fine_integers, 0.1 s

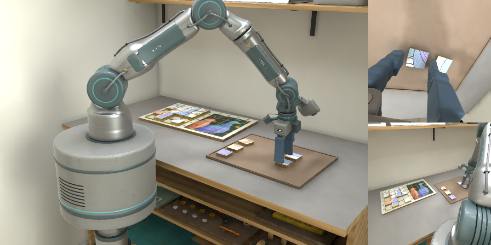R 435 -494 51, 20 -1 -98, 98 -9 20, 56. Base. Camera -933 -968 652, 78 53 -33, 56 -83 0
43547,-49373,5100,22031,20181,2176,5649,0,0,0

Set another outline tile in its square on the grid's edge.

43501,-49732,4984,22012,20100,2133,5649,23,10,0
